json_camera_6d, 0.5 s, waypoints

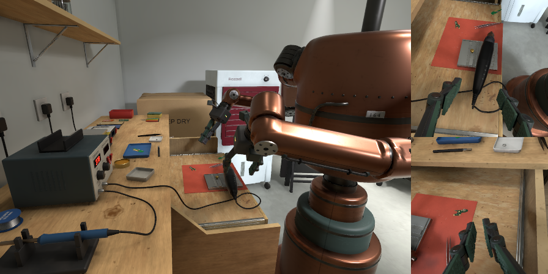R -8 12 1108, -54 83 -12, -56 -25 79, 16. L 110 101 716, -12 59 80, 99 10 7, 72. Camera 449, 1 -96 -29
{"right": {"position": [-0.008, 0.012, 1.108], "rotation": [-0.628, -0.493, -0.602, -0.559, -0.252, 0.790], "gripper": 0.016}, "left": {"position": [0.110, 0.101, 0.716], "rotation": [0.036, -0.799, 0.600, 0.993, 0.097, 0.071], "gripper": 0.072}}

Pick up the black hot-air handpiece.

{"right": {"position": [-0.008, 0.011, 1.108], "rotation": [-0.628, -0.493, -0.603, -0.560, -0.252, 0.789], "gripper": 0.016}, "left": {"position": [0.102, 0.136, 0.748], "rotation": [0.053, -0.786, 0.615, 0.993, 0.104, 0.047], "gripper": 0.072}}
